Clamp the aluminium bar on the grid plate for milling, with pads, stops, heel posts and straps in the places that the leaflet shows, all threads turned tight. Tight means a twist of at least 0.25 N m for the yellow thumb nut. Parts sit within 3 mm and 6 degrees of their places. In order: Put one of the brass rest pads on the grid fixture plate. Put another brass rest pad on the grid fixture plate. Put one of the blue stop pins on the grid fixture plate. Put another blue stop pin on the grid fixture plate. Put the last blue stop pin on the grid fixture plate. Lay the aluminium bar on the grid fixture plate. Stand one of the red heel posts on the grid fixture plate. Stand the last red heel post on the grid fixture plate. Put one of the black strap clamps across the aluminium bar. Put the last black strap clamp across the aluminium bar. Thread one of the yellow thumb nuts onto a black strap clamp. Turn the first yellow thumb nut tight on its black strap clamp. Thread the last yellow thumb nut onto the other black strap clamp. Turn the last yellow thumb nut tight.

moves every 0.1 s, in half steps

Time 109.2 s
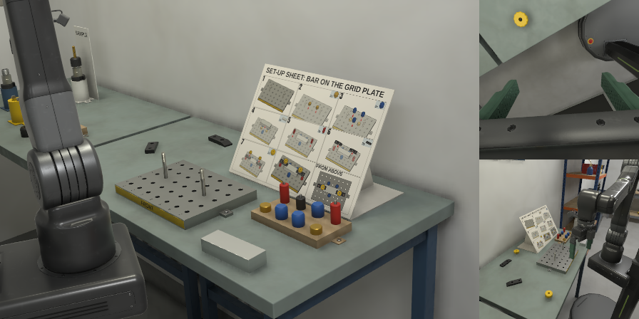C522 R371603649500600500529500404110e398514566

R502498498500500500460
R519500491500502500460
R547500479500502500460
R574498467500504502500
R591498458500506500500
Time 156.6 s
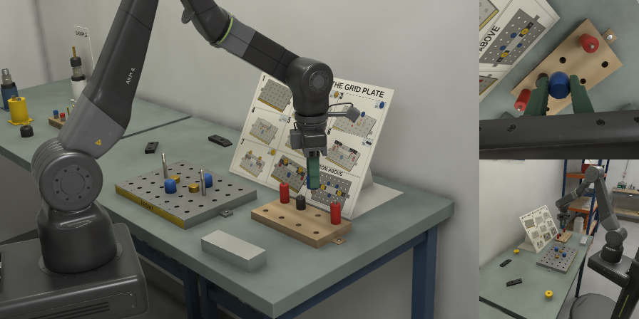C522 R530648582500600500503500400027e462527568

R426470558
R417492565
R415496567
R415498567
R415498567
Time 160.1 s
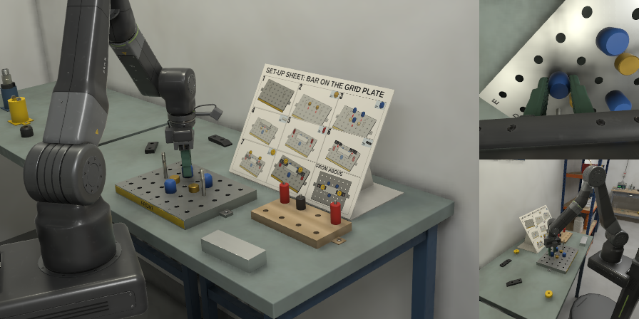C522 R458665641500600500503500400027e428529600

R500502498
hold
hold
R500500498500500500513
hold
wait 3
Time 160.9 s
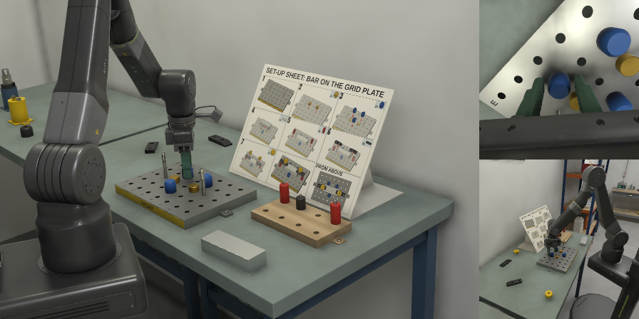C522 R458665641500600500503500400040e428529600

hold
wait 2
R500468498500502500532
R501438494500504500500
R505418477500508500500
R512418458500514500500
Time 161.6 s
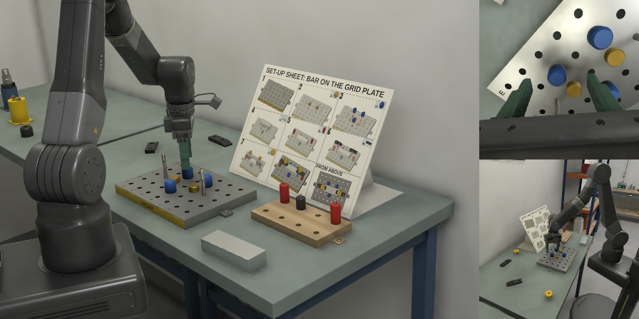C522 R458654640500600500500500400072e425523591

R520432432500518500500
R526456413500520500500
R528476403500522500500
R530490401500524500500
R531498398498526500500
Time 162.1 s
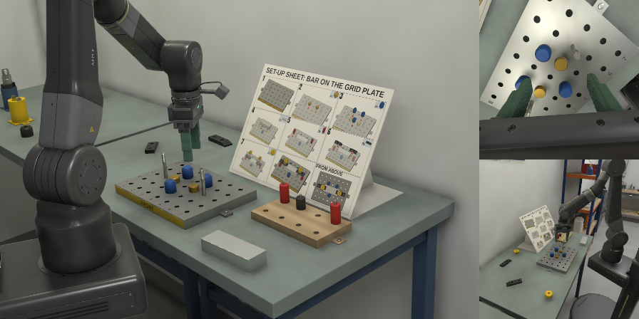C522 R465643617500600501481501402072e424516571

R531500396498526500500
R531502396498526498500
R529504397500528498500
R529508399500528498500
R531510398498526500500
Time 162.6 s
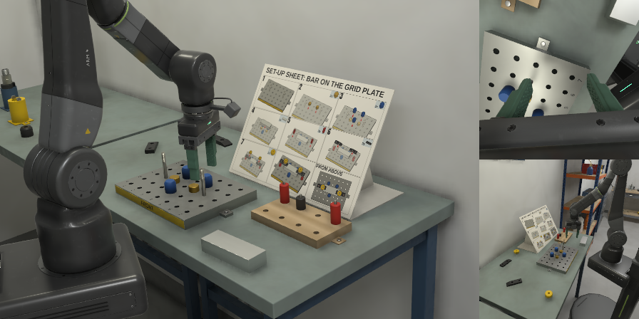C522 R473644590500600501457501410072e424513559

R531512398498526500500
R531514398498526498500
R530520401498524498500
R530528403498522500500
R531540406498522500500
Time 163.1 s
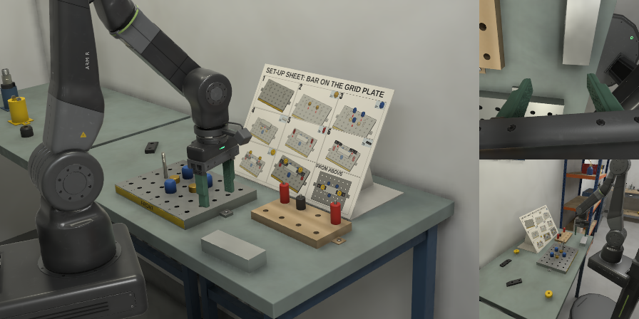C522 R480649564499600501437500422072e430514555

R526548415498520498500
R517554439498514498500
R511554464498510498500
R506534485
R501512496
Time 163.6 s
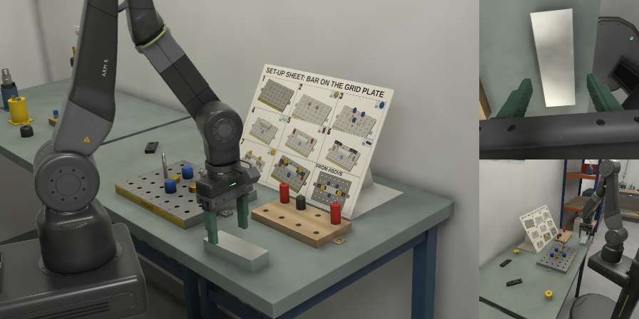C522 R485661550500600500428500430072e447518555

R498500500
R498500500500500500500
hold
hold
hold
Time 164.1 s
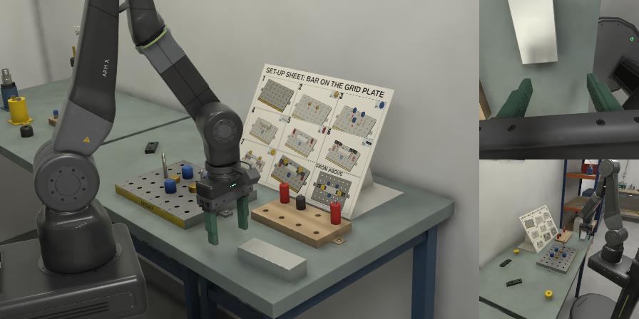C522 R485662550500600500428500430072e447518555

R517480489
R537466478
R561474465
R576494454500502500500
R567518460
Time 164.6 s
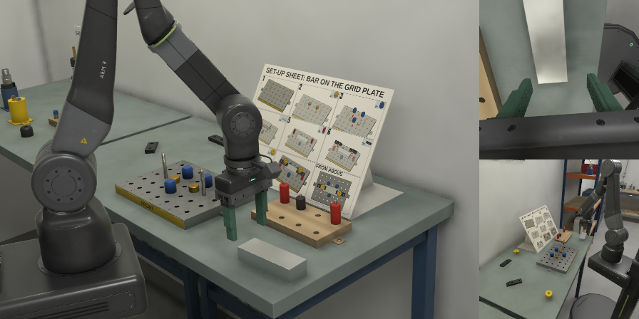C522 R497657543500600500428500431072e450519551

R543532473
R519524489
hold
hold
hold
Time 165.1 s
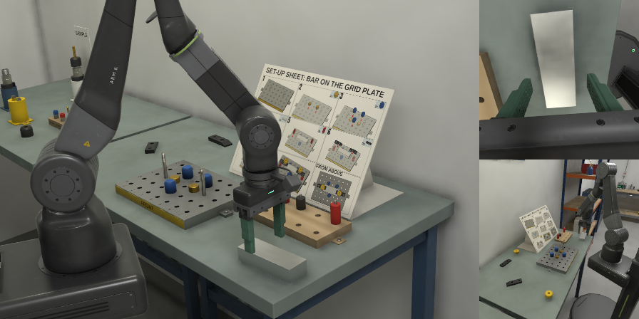C522 R503661539500600500428500431072e458523550

hold
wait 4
R504516497
R509530493
R509536493
R503530495
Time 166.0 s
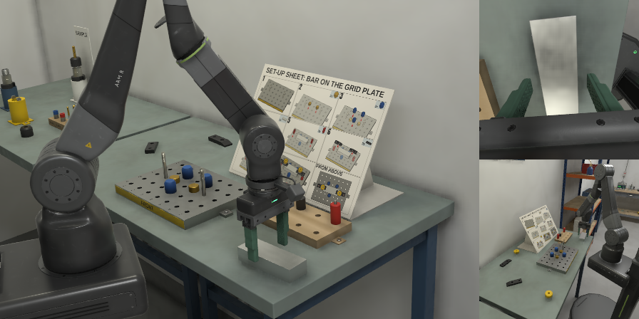C522 R504666538500600500428500431072e464526550

R498516500
R496504501
hold
R498498500500500500460
R500498500500500500460
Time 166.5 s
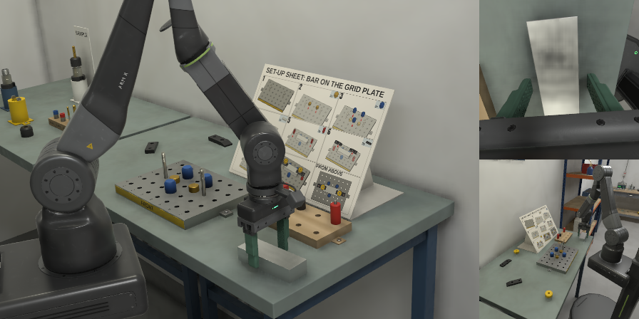C522 R504669538500600500428500431072e466527550

R500500500500500500460
hold
R498498500500500500460
R498498500500500500490
R498498500500500500490
R498498500500500500490
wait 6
R496472503
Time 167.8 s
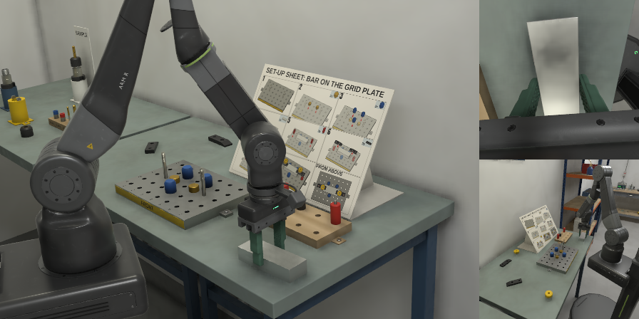C522 R504669538500600500428500431050e466527550

R493442507
R483420525
R474412544500502498500
R465420564
R457436577
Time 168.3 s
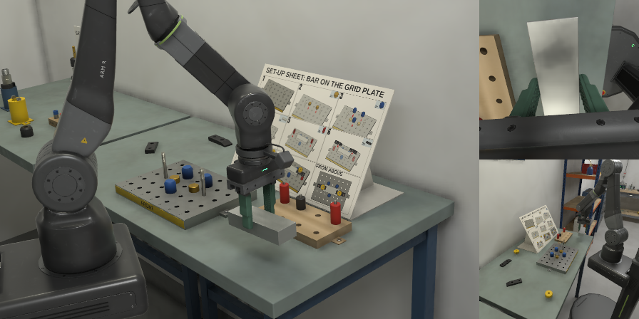C522 R499651547500600500427500432050e445517552

R452452586
R451462590500502500500
R449470593
R447476595502502500500
R447480595502502500500
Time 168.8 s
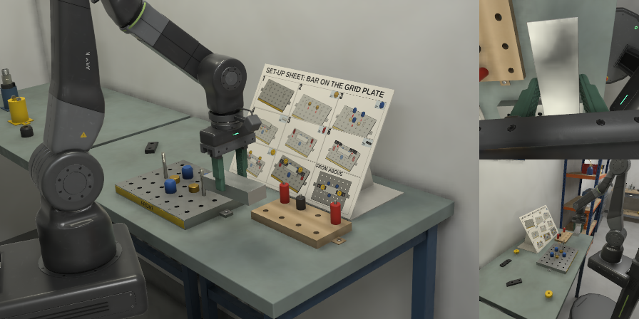C522 R486642571500600499426500433050e427513555

R447484595
R447488595500502502500
R448490597
R448492597502502500500
R447494595502502500500
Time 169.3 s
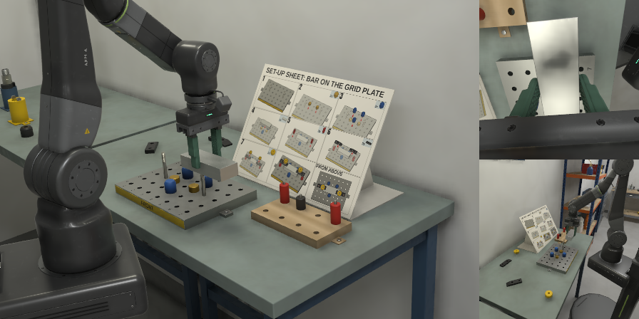C522 R472639596500600499425500434050e422513559

R447496595
R448498597
R448502597502502500500
R451506590
R460514573
